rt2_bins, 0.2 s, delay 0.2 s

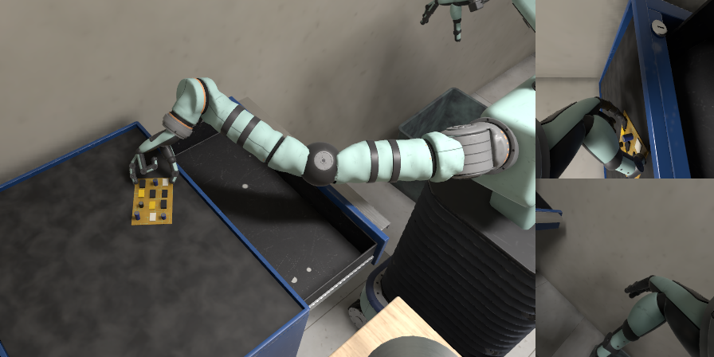R 368 3 1127, -7 0 -100, 100 0 -7, 81, tips 13 -10 103, 18 89 104, 3 90 105. L 492 751 968, -51 35 -78, -56 -83 0, 42, tips 11 -4 101, 13 -80 101, 5 -38 53. Camera -149 1050 1824, 45 -45 -77, -64 -76 7

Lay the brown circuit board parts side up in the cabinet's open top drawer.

0 128 128 128 128 128 128 0 128 128 128 128 128 128 128 128 128 128 128 133 128 128 128 116 128 130 129 128 125 129 128 128 128
